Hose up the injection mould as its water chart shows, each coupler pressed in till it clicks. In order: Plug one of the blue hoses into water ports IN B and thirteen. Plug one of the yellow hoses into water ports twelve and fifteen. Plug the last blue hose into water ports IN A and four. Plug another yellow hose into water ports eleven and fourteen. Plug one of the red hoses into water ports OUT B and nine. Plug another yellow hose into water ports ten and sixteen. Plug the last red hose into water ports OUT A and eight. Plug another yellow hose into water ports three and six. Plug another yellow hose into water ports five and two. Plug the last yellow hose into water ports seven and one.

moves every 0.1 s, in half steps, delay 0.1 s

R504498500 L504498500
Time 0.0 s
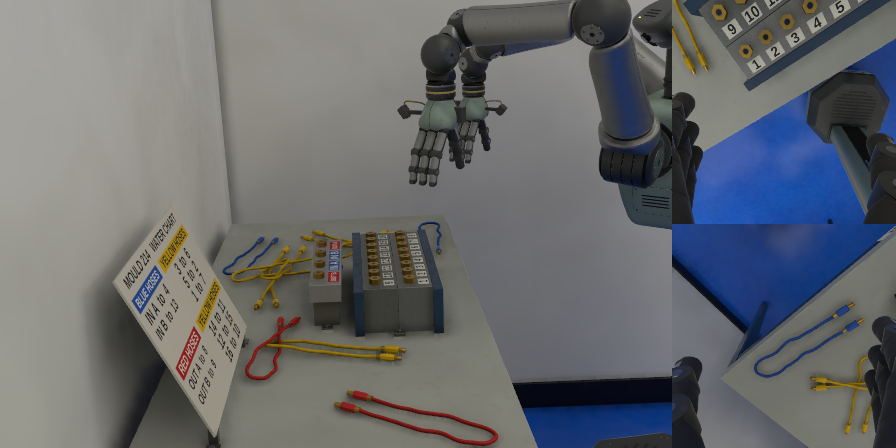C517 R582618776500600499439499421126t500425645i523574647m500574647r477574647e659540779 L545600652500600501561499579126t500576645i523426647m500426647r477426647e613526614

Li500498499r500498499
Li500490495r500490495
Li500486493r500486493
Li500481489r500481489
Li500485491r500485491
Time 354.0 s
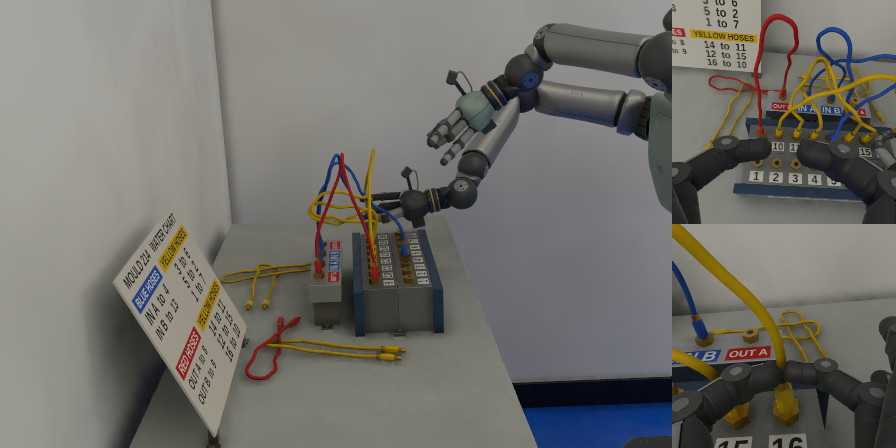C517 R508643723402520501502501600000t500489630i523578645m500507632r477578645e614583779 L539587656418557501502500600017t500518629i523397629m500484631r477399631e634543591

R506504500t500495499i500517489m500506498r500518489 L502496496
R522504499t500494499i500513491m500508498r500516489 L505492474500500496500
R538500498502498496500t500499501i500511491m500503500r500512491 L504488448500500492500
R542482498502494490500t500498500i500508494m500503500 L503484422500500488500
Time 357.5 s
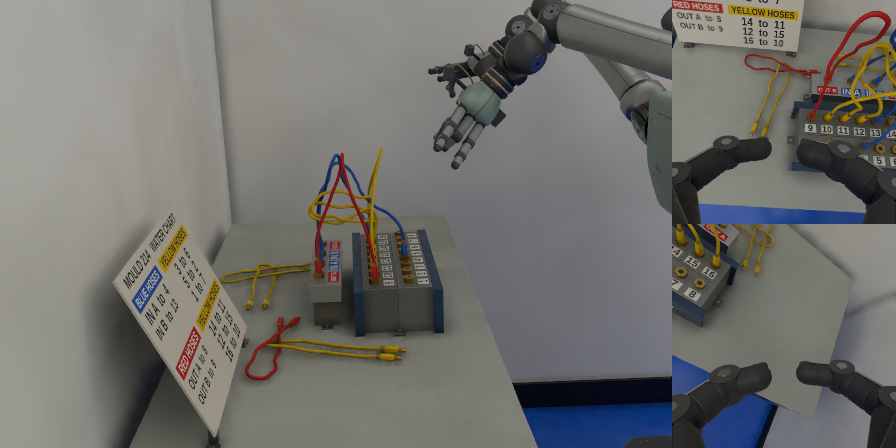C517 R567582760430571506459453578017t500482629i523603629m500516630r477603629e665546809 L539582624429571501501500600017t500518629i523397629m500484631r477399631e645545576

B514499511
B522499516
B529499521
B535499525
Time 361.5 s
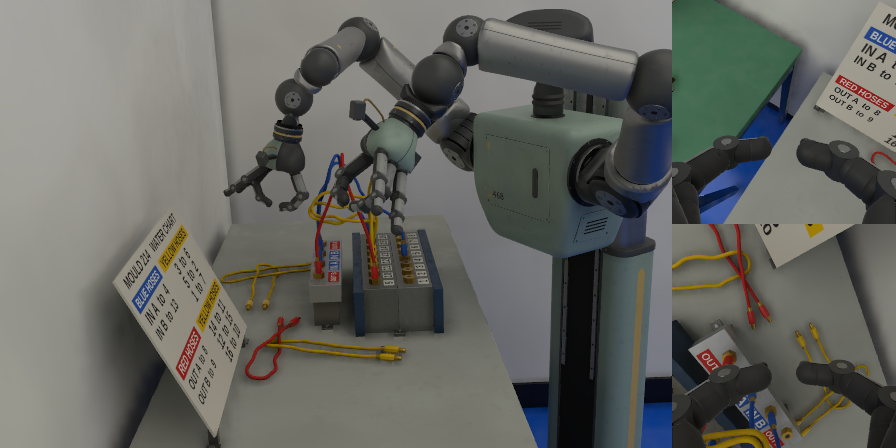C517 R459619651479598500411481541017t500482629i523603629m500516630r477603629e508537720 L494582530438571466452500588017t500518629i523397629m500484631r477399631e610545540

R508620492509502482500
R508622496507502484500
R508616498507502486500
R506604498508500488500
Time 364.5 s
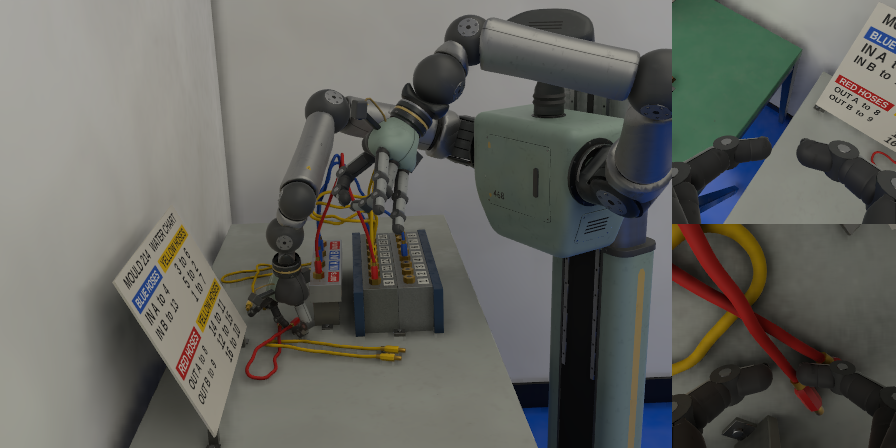C517 R462681644498599517431486571015t500483629i523603629m500516629r477603629e488573691 L495582530438571466452500588017t500518629i523397629m500484631r477399631e611545540

hold
R502512506t500503501m500497502
Rt500503501
Rt500503500
Rt500504499m500497501
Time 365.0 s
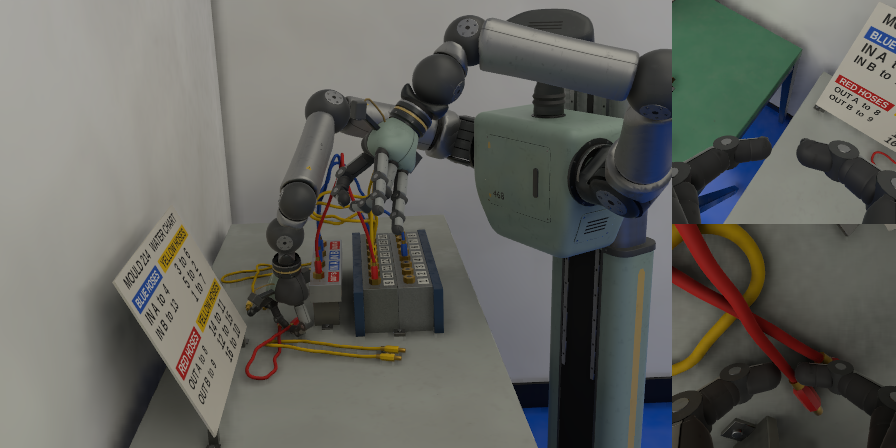C517 R462681644497598517431486571008t500489629i523603629m500515629r477603629e488573691 L495582530438571466452500588017t500518629i523397629m500484631r477399631e610545540

Rt500504499
hold
Rt500504499
hold
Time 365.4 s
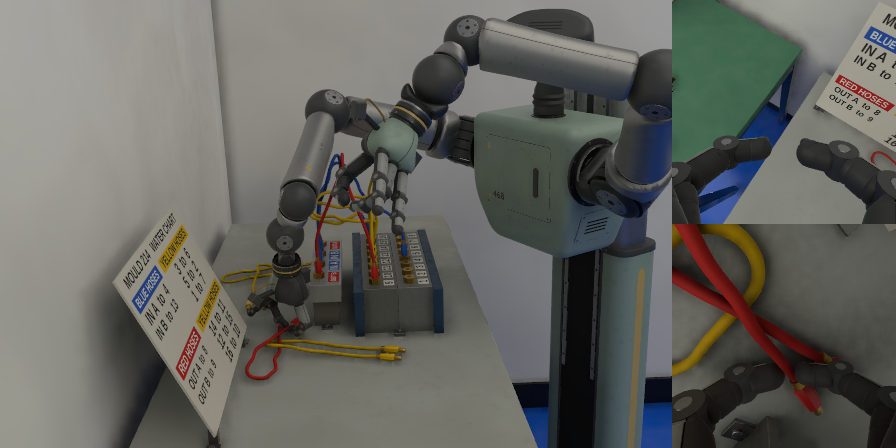C517 R462681644497598517431486571006t500491629i523603629m500515629r477603629e488573691 L495582530438571466452500588017t500518629i523397629m500484631r477399631e610545540

Rt500500499m500500501
Rt500501498i500499501m500497499r500498502
Rt500503497i500495504m500494498r500494505
Rt500504497i500493506m500492498
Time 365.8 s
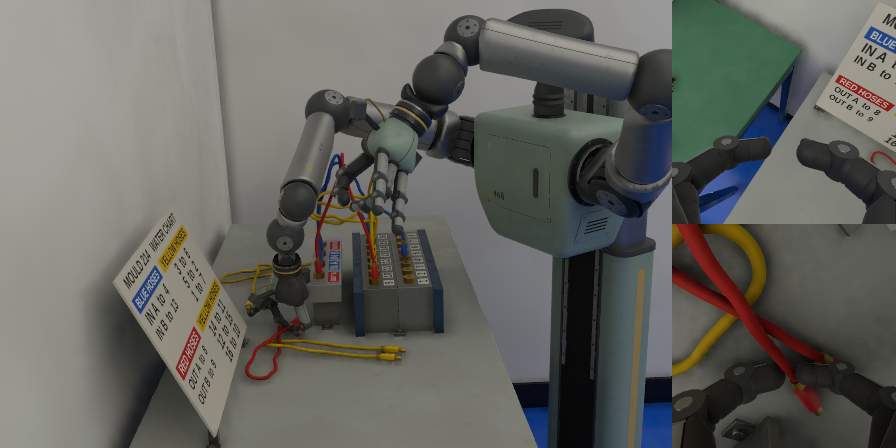C517 R462681644497598517431486571006t500492629i523602630m500516629r477602630e488573691 L495582530438571466452500588017t500518629i523397629m500484631r477399631e610545540

Ri500494505m500493498r500494505
Ri500494505r500494505
Ri500494505r500493505
Ri500493505r500493505
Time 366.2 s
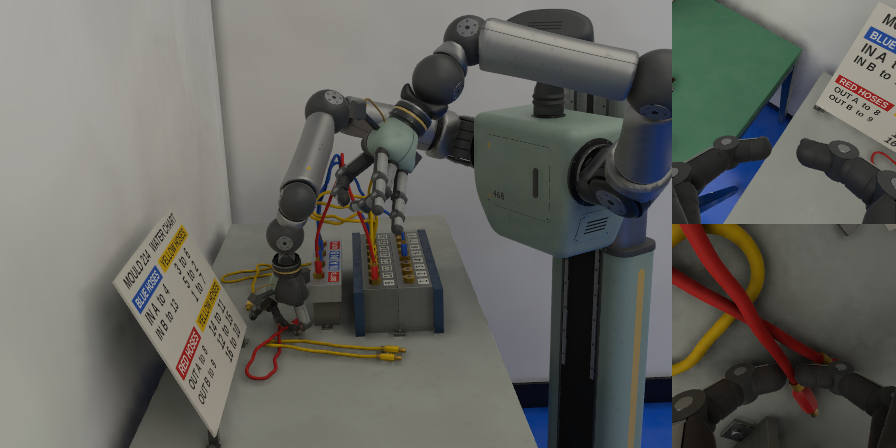C517 R462681644497598517431486571005t500493628i523595636m500515628r477594636e488573691 L494582530438571466452500588017t500518629i523397629m500484631r477399631e610545540

Rr500494504
R504508504t500505497i500498501m500491497r500495503
R504494504t500510493m500483492r500498501
R502476504t500515489i500499500m500475485r500499501
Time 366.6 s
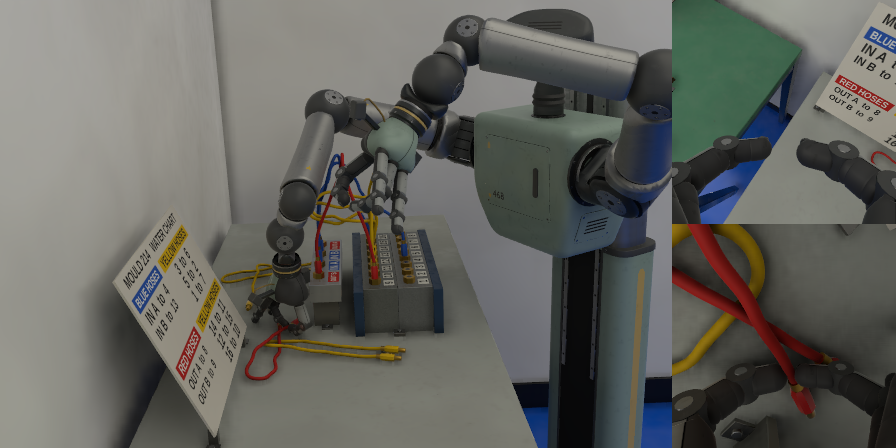C517 R462681644497598517431486571004t500493628i523589640m500515628r477587641e488573691 L494582530438571466452500588017t500518629i523397629m500484631r477399631e610545540

R500462504i500497502r500498501
R502454502t500514490i500495503m500480488r500498501
R504458502t500511493i500493504m500484492
R502464502t500507496m500489496r500496502
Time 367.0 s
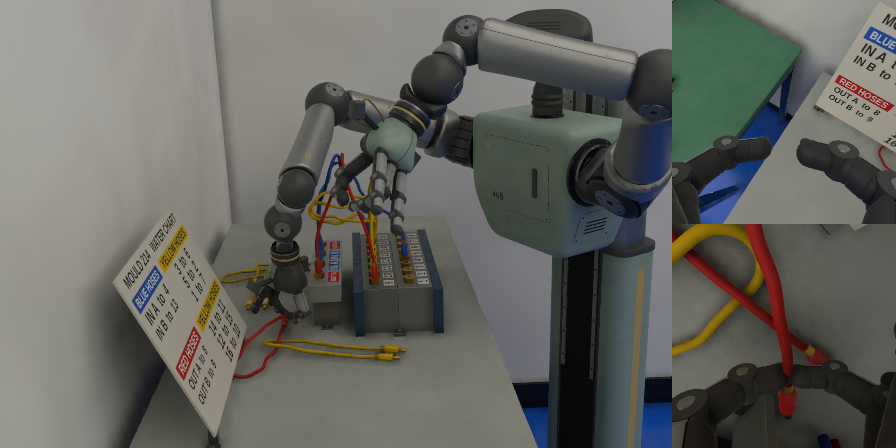C517 R462674644498599516430487571000t500494627i523585642m500511627r477585642e489570693 L494582530438571466452500588017t500518629i523397629m500484631r477399631e611545540

R500480502m500490496
Ri500498501
hold
Rr500499500
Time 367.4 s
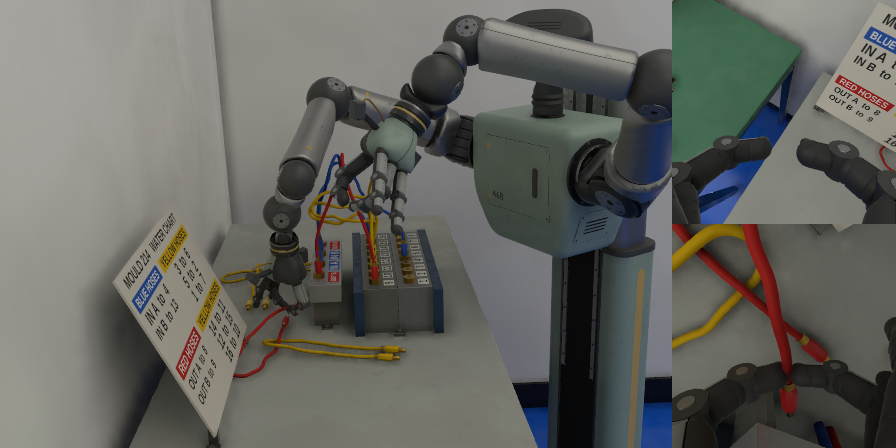C517 R462670644499599516430487571001t500494629i523581644m500512628r477581644e490567694 L494582530438571466452500588017t500518629i523397629m500484631r477399631e611545540

R504500502
R518510495r500499500
R534524489r500498501
R535532487r500497501
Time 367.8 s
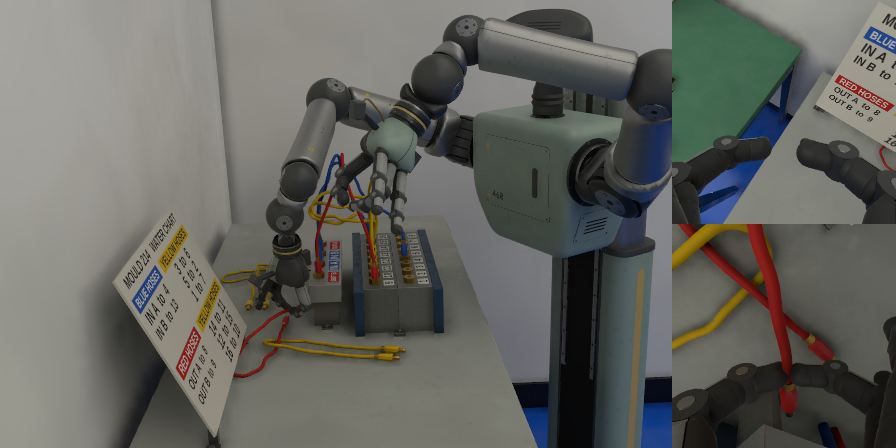C517 R464672643499599516430487571001t500494629i523581644m500512628r477580644e489567694 L494582530438571466452500588017t500518629i523397629m500484631r477399631e611545540

R530532489
R520532495
R510530500r500501500
R504520502t500503496i500506497m500492496r500507497
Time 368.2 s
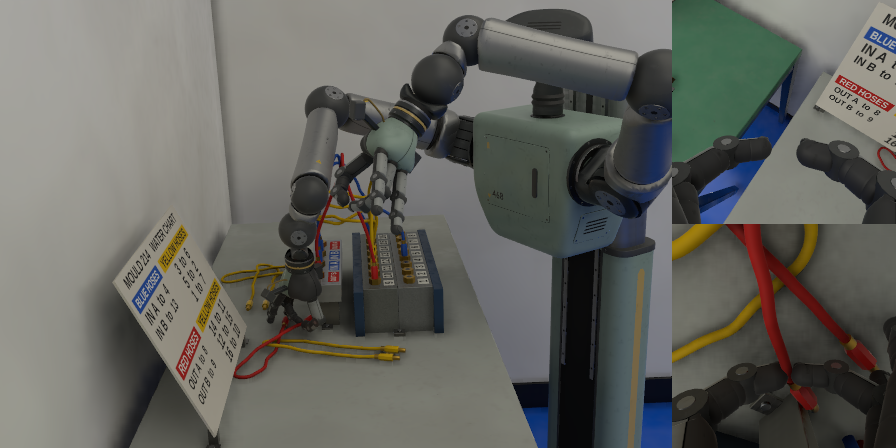C517 R469679641499599517430487571002t500493629i523581644m500513629r477578645e489571692 L494582530438571466452500588017t500518629i523397629m500484631r477399631e611545540

R502508502t500495499i500512493m500499500r500510494
Rt500489500i500519487m500503502r500517488
Rt500490500i500515489m500504502r500515489
Rt500491500i500511491m500504501r500514490
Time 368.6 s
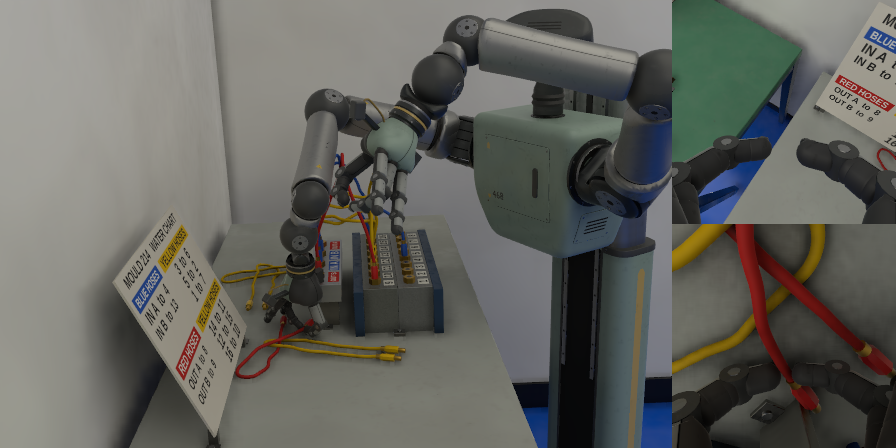C517 R469681641498599517430487570010t500487629i523595635m500514630r477594636e488573691 L494582530438571466452500588017t500518629i523397629m500484631r477399631e611545540

Rt500496500m500503500r500507495
Rt500499500
Rm500501501
Rr500499501
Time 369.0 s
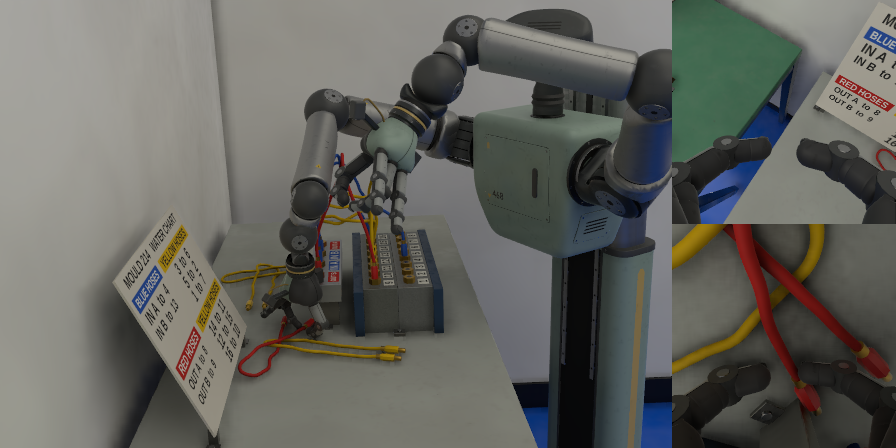C517 R469681641499599516430487571019t500481628i523603629m500518630r477604628e488573691 L494582530438571466452500588017t500518629i523397629m500484631r477399631e611545540

R502494502
R500470502
R500444502
R502428502m500499499
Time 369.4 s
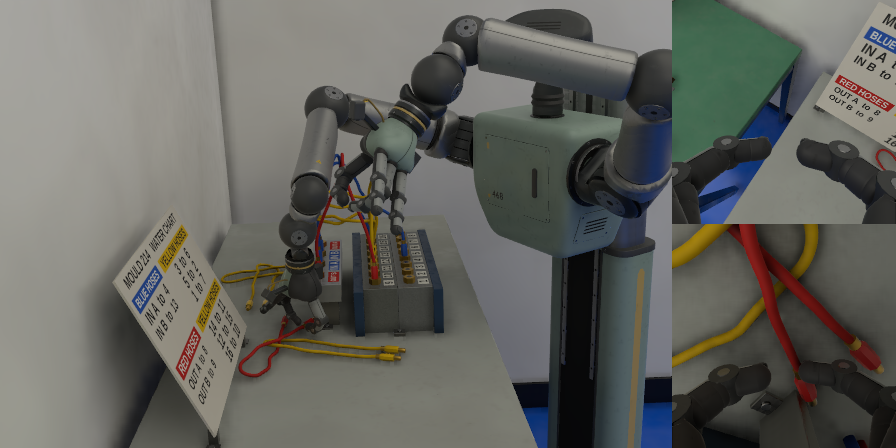C517 R469677641499599516430487571019t500482629i523603629m500518631r477603629e489571692 L494582530438571466452500588017t500518629i523397629m500484631r477399631e611545540

R502422502
R500434502
R500448502m500499500
R500472502
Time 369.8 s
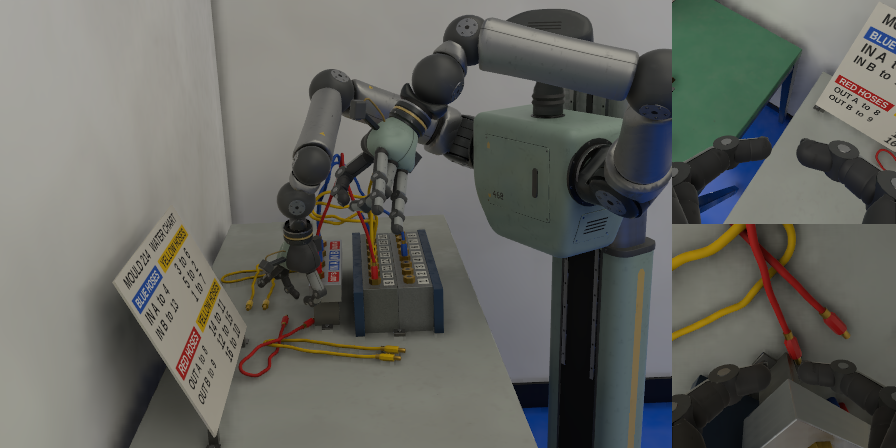C517 R469662641498599516430487571018t500482629i523603629m500517631r477603629e491563695 L494582530438571466452500588017t500518629i523397629m500484631r477399631e611545540

hold
hold
hold
hold
R500512506498490498500
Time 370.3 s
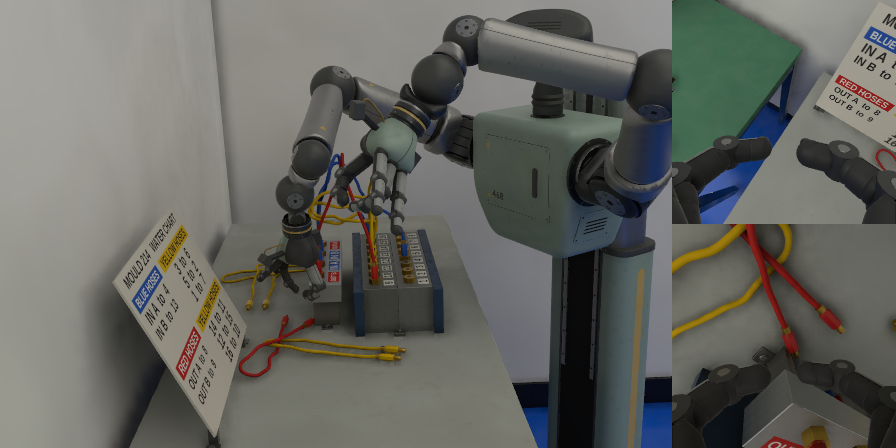C517 R469660641499599516430487571017t500482629i523603629m500517631r477603629e492561695 L494582530438571466452500588017t500518629i523397629m500484631r477399631e611545540

R496526508496480494500
R494538510496472492500
R492544512494470494500
R494546510494478496500
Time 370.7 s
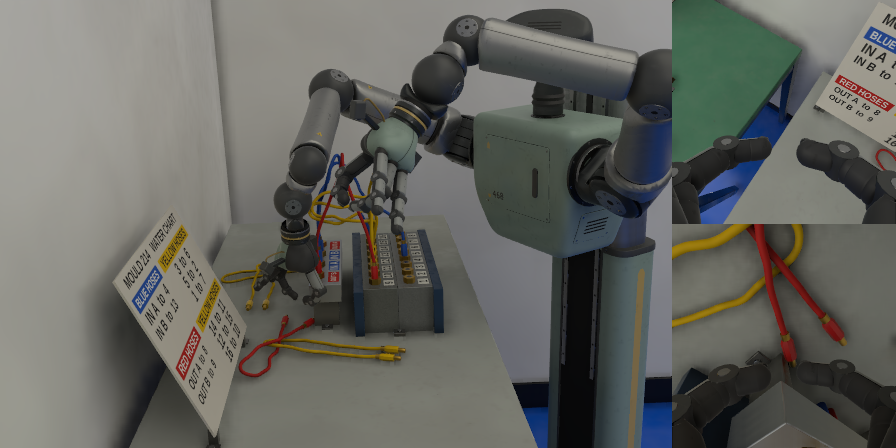C517 R468665642500599514421491561017t500482629i523603629m500517631r477603629e491564696 L494582530438571466452500588017t500518629i523397629m500484631r477399631e611545540

R498544506496486498500
R500544502
R502544502
R502542502500500500500
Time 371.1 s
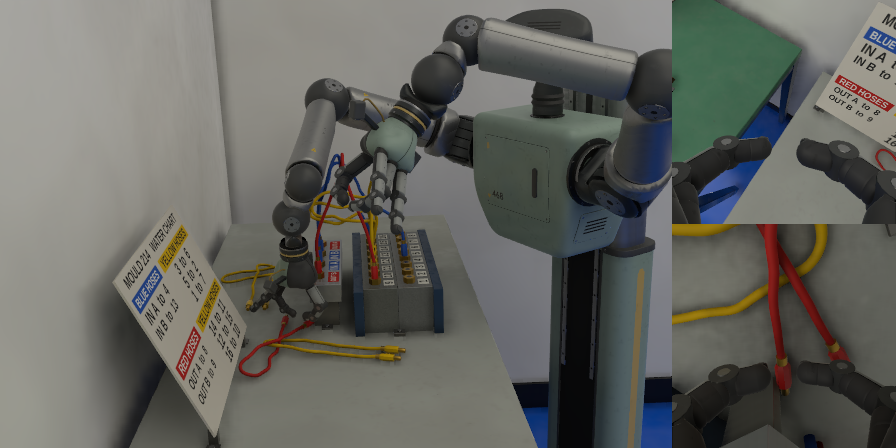C517 R467675643501599512414495551017t500482629i523603629m500517631r477603629e488569697 L494582530438571466452500588017t500518629i523397629m500484631r477399631e611545540

R502536502
R502520502
hold
Rt500502501m500497500
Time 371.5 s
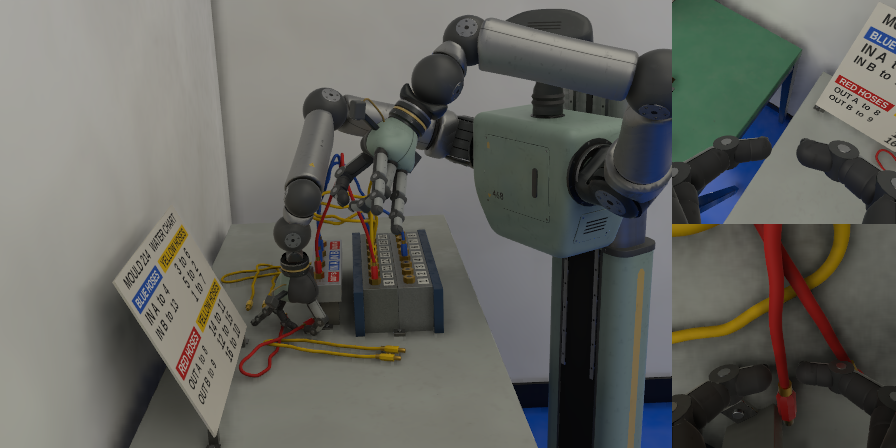C517 R467682643501599512414495551016t500482628i523603629m500516630r477603629e487573696 L494582530438571466452500588017t500518629i523397629m500484631r477399631e611545540

Rt500503501m500495500
hold
Rt500503501m500495500
Rt500503501m500495500
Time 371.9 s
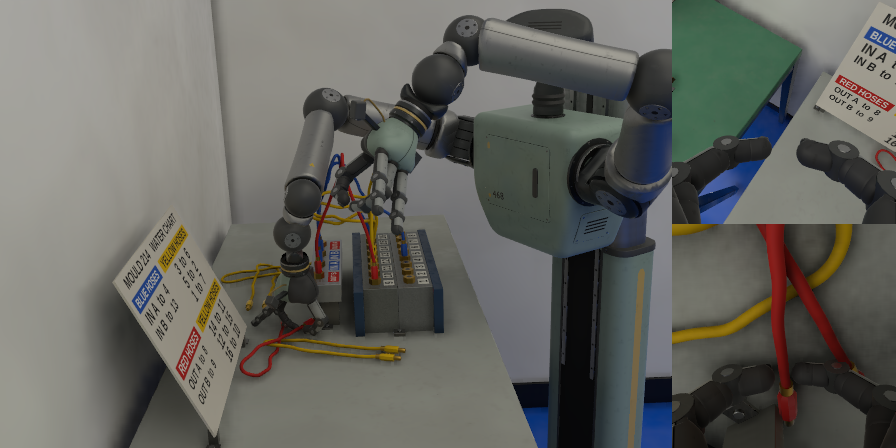C517 R468682643501599512414495551010t500485628i523603629m500512630r477603629e487573696 L494582530438571466452500588017t500518629i523397629m500484631r477399631e610545540

hold
Rt500503501m500495500
hold
Rt500503501m500495500
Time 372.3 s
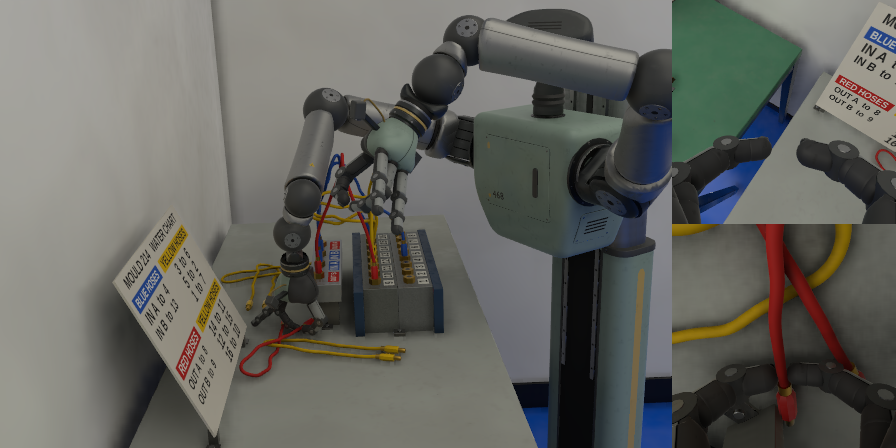C517 R467682643501599512414495551005t500487628i523603629m500509630r477603629e487573696 L494582530438571466452500588017t500518629i523397629m500484631r477399631e610545540

Rt500501500i500499500m500497499
Rt500502499i500497502m500494497r500497502
Rt500504498i500494505m500491495r500494505
Ri500494505r500494505
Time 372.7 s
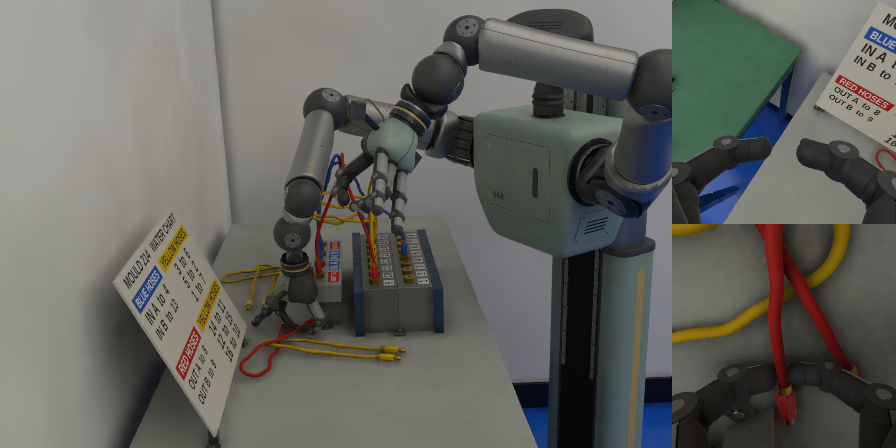C517 R467682643501599512414495551004t500487628i523601630m500509631r477602630e487573696 L494582530438571466452500588017t500518629i523397629m500484631r477399631e610545540

Ri500494505r500494505
Ri500494505r500494505
Ri500493505r500493505
Rr500493505
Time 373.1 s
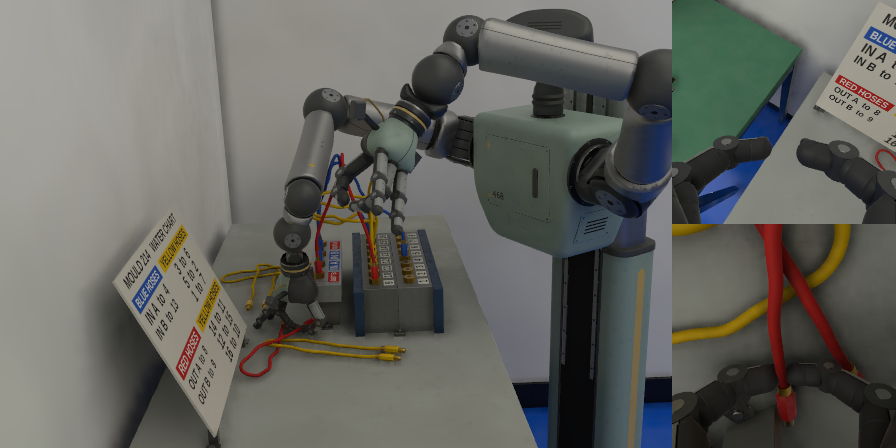C517 R467682643501599512414495551003t500488627i523597634m500508630r477595636e487573696 L494582530438571466452500588017t500518629i523397629m500484631r477399631e610545540

hold
Ri500493505r500496503
R502498502498498500500t500507497m500488493r500499500
R504476500494494498500t500512493m500479486r500501499
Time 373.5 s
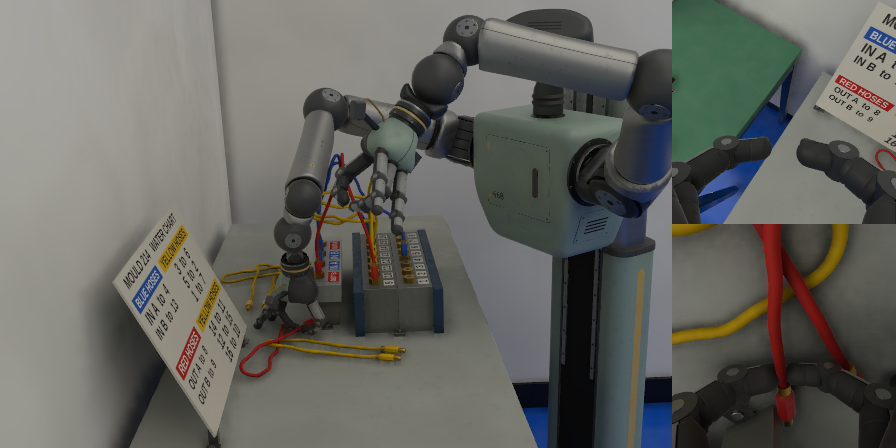C517 R467682643500599512414494551003t500488627i523595635m500508630r477590639e487573696 L494582530438571466452500588017t500518629i523397629m500484631r477399631e610545540

R504454496488490498500t500516489i500493504m500474479r500501499
R504440494486488501500i500493504m500474479r500502498e509464532
R504436490486488503500t500516490i500493504
R499434482488490504500t500514492i500493504m500476483r500502498
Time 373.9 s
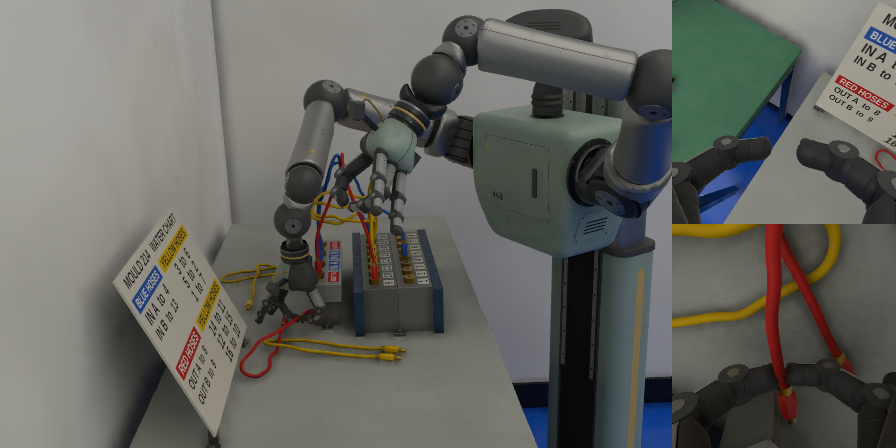C517 R468674642500600505411498546002t500488627i523587640m500508630r477586642e488568701 L494582530438571466452500588017t500518629i523397629m500484631r477399631e611545540

R497432470488492508500t500511495i500493504m500481488r500502499
R494428460490496512500t500507497i500494503m500486492r500502499
R496426454491500516500r500503498
R498426452493500516500i500499500
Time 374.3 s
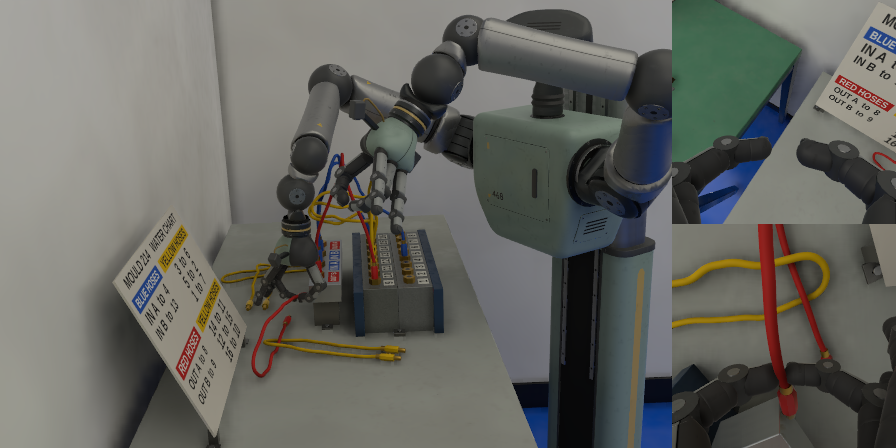C517 R467660635494600497409496541002t500488628i523579645m500508630r477585642e491560705 L494582530438571466452500588017t500518629i523397629m500484631r477399631e611545540

R500422450493500516500i500499500r500502498
R502422450493500514500
R506422450492500512500
R508424452494500510500r500505497
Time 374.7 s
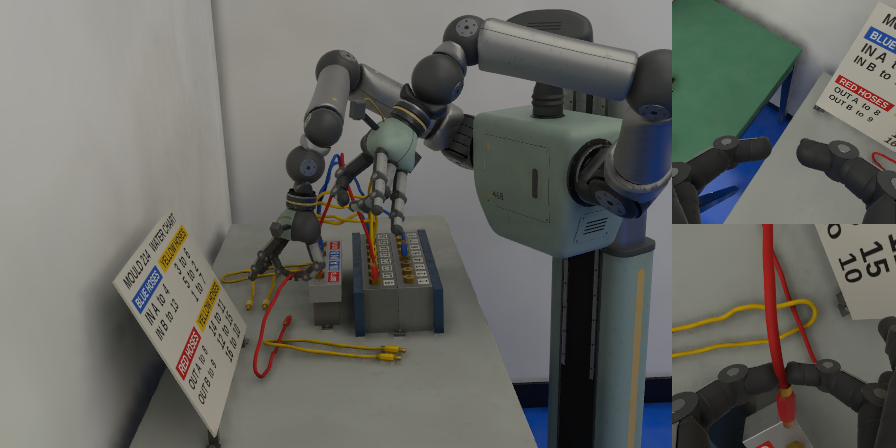C517 R466643624482598491410487541002t500488628i523577645m500508631r477584643e496552701 L494582530438571466452500588017t500518629i523397629m500484631r477399631e611545540

R508420452494500510500t500508496
R510418454494500510500t500510494i500501500m500483488e535462469
R510416460494500510500t500512494m500480486
R509412468494500510500t500513492m500478483
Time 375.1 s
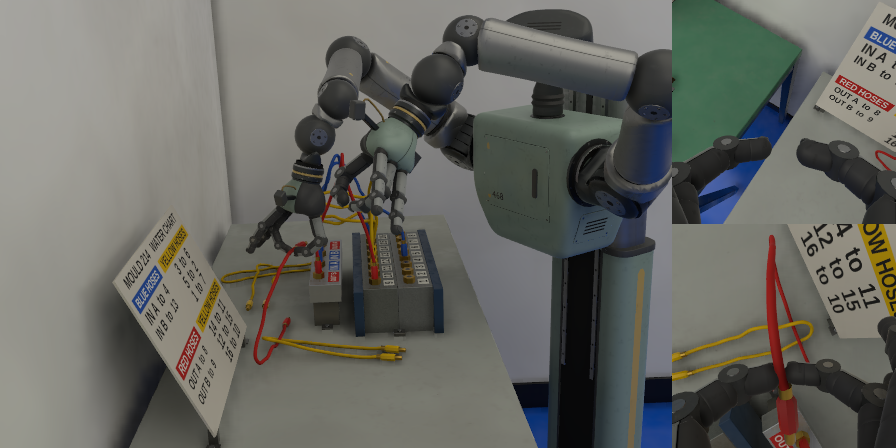C517 R468626613475596487411482542002t500488628i523577645m500508631r477588641e503544695 L494582530438571466452500588017t500518629i523397629m500484631r477399631e610545540

R507408474496500508500t500515491m500475481
R507408480496500506500t500516489m500473478e543464478
R505406484496500508500e553456482
R504404490496500508500t500516489e553460484
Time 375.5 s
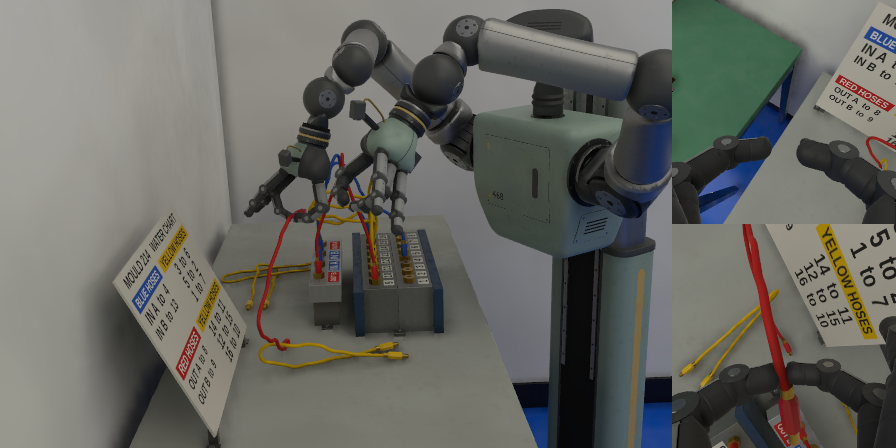C517 R470607607469594484412479543002t500489628i523578645m500508631r477588640e512536691 L494582530438571466452500588017t500518629i523397629m500484631r477399631e610545540

R504404492496500506500
R504406494496500506500
R502406496496500506500e557468476
R502402496496500506500
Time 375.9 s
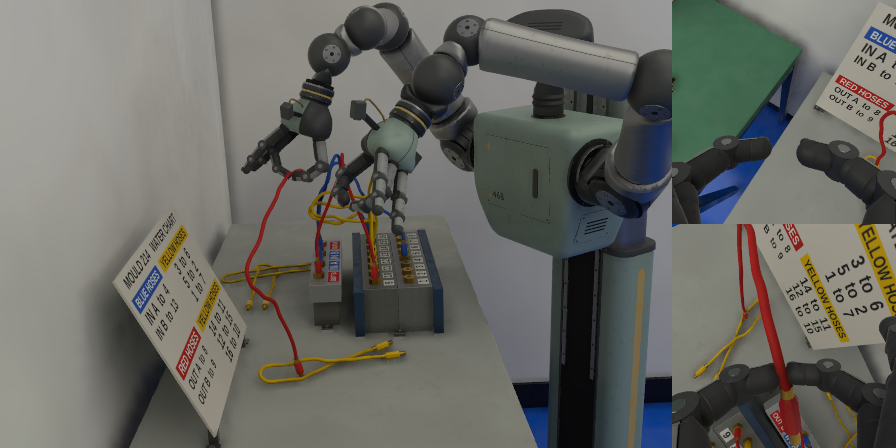C517 R470586604464592481413475543001t500489627i523578645m500508631r477588640e523529688 L494582530438571466452500588017t500518629i523397629m500484631r477399631e610545540

R504400496496500506500
R504406496496500506500
R502414496498500506500e552494454
R500428498498500504500e546498458
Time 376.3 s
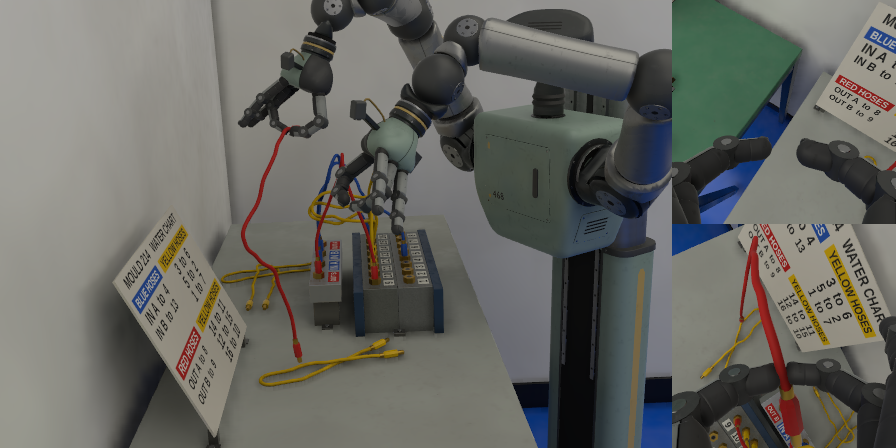C517 R471565602461589479414473544001t500489627i523578645m500508631r477588640e535524682 L494582530438571466452500588017t500518629i523397629m500484631r477399631e610545540

R502448500498502504500
R500474504
hold
hold
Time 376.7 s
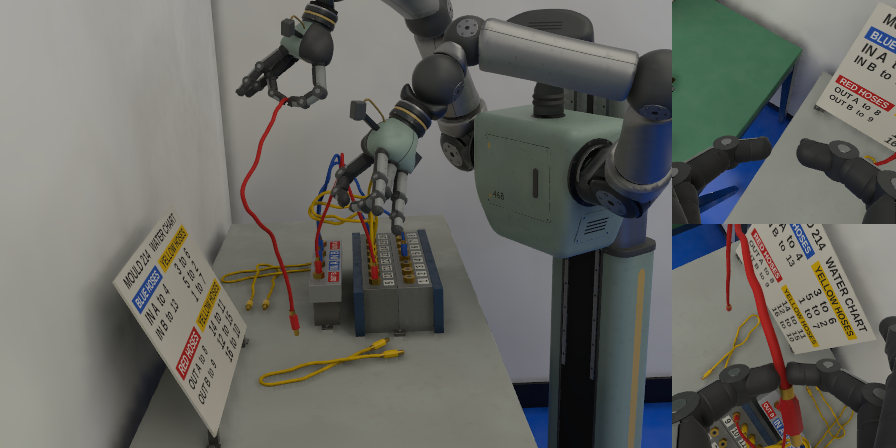C517 R471554601458588478415471544001t500489627i523578645m500508631r477588640e543523675 L494582530438571466452500588017t500518629i523397629m500484631r477399631e610545540

hold
hold
hold
R504500504
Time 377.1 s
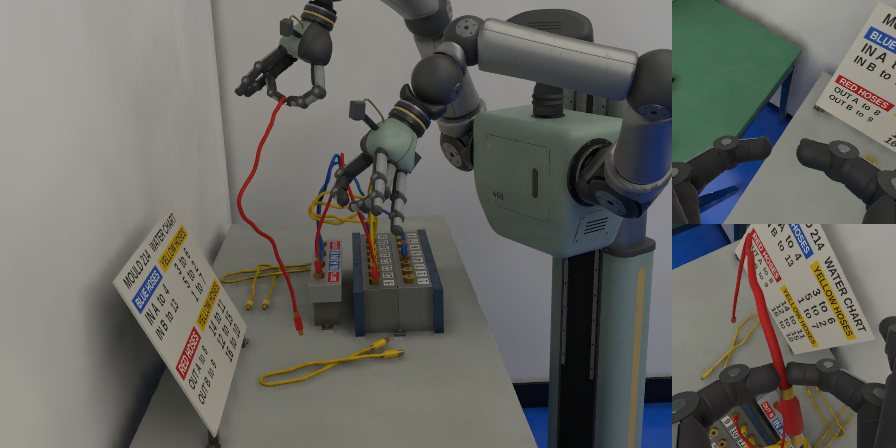C517 R471554602458588478415471544001t500489627i523578645m500508631r477588640e543523676 L494582530438571466452500588017t500518629i523397629m500484631r477399631e610545540

R504500506
hold
hold
hold
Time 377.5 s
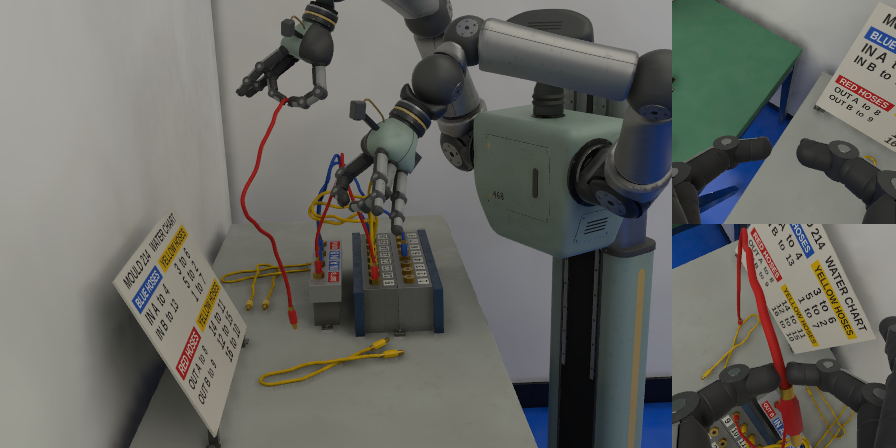C517 R471554602458588478415471544001t500489627i523578645m500508631r477588640e543523676 L494582530438571466452500588017t500518629i523397629m500484631r477399631e610545540

hold
hold
hold
hold
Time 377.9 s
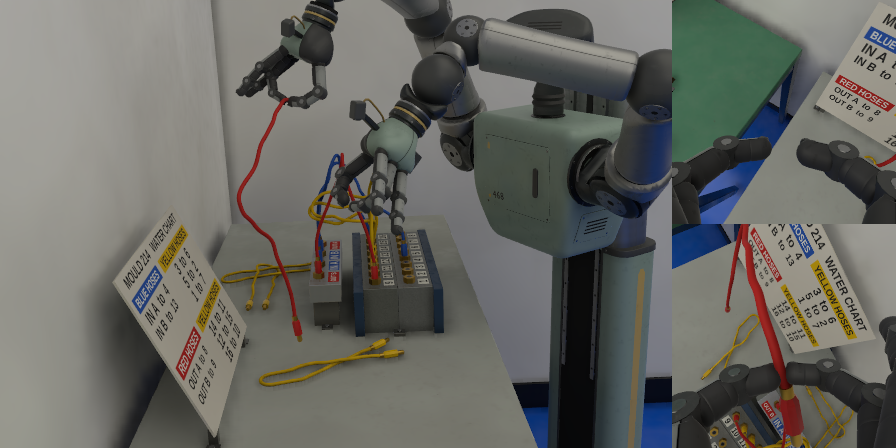C517 R471554602458588478415471544001t500489627i523578645m500508631r477588640e543523676 L494582530438571466452500588017t500518629i523397629m500484631r477399631e610545540

hold
hold
hold
hold
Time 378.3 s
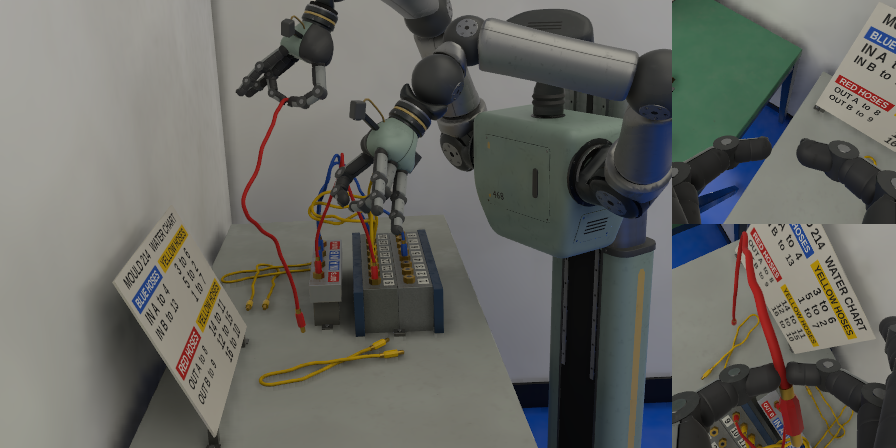C517 R471554602458588478415471544001t500489627i523578645m500508631r477588640e543523676 L494582530438571466452500588017t500518629i523397629m500484631r477399631e610545540

hold
hold
hold
hold
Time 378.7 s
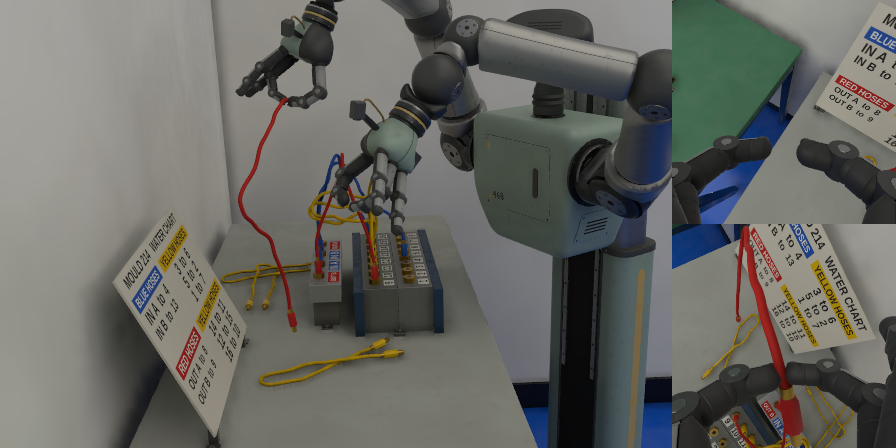C517 R471554602458588478415471545001t500489627i523578645m500508631r477588640e543523676 L494582530438571466452500588017t500518629i523397629m500484631r477399631e610545540

hold
hold
hold
hold
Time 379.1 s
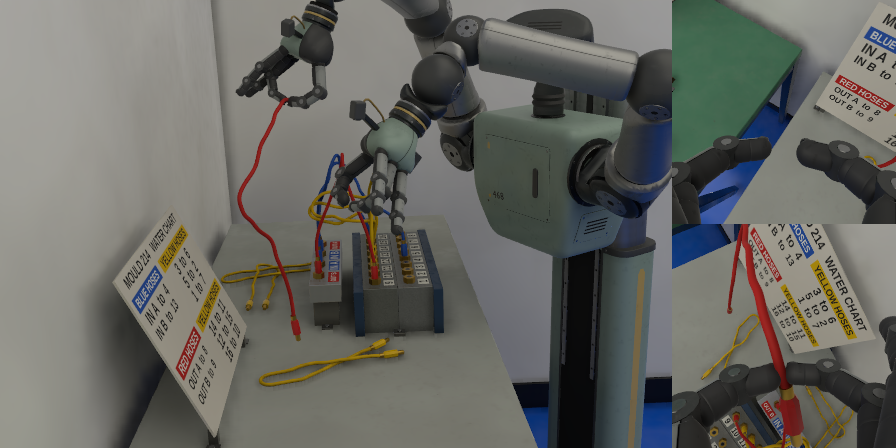C517 R471554602458588478415471545001t500489627i523578645m500508631r477588640e543523676 L494582530438571466452500588017t500518629i523397629m500484631r477399631e610545540

hold
hold
hold
hold
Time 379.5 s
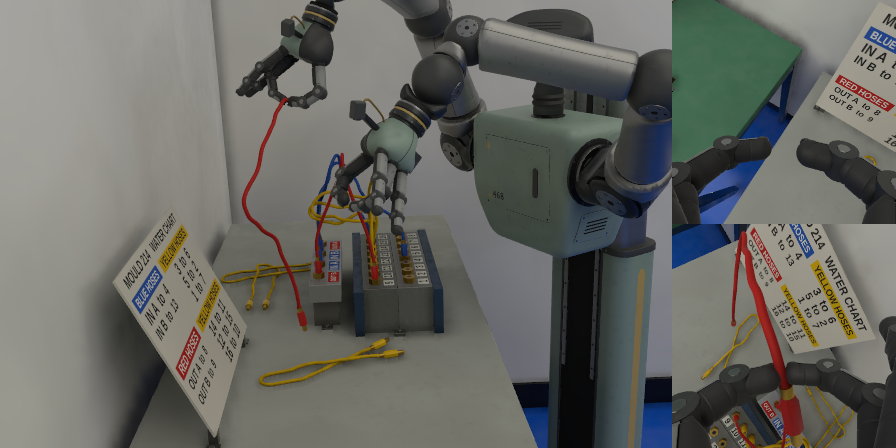C517 R471554602458588478415471544001t500489627i523578645m500508631r477588640e543523676 L494582530438571466452500588017t500518629i523397629m500484631r477399631e610545540

hold
hold
hold
hold
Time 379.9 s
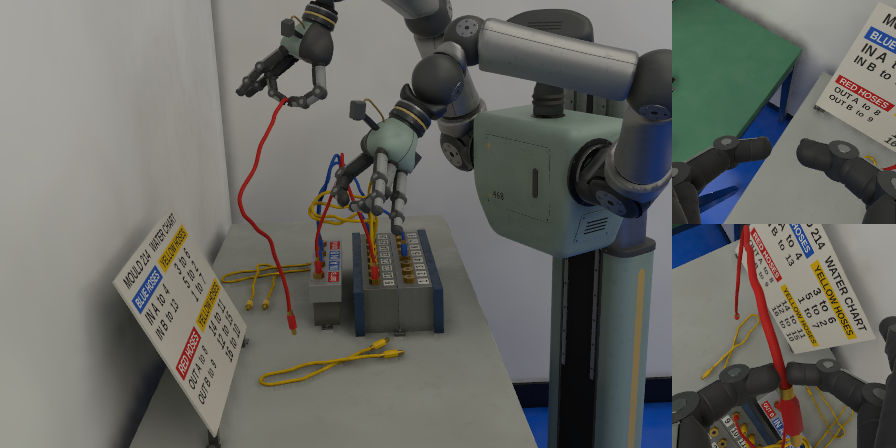C517 R471554602458588478415471545001t500489627i523578645m500508631r477588640e543523676 L494582530438571466452500588017t500518629i523397629m500484631r477399631e610545540

hold
hold
hold
hold
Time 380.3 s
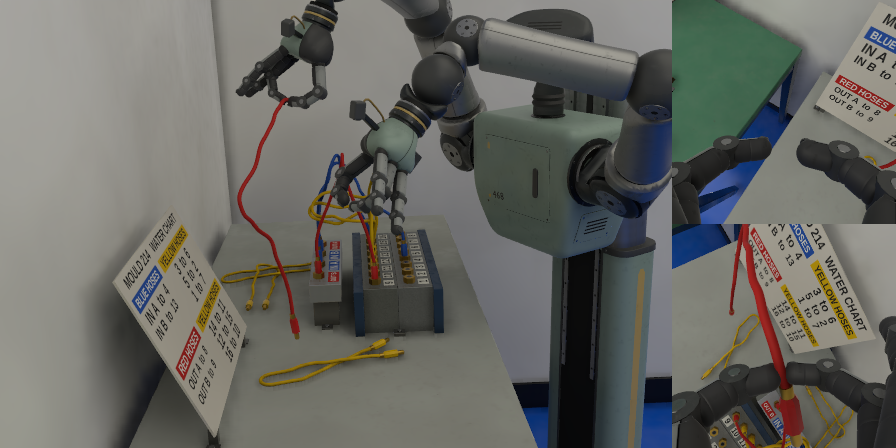C517 R471554602458588478415471544001t500489627i523578645m500508631r477588640e543523676 L494582530438571466452500588017t500518629i523397629m500484631r477399631e610545540

hold
hold
hold
hold
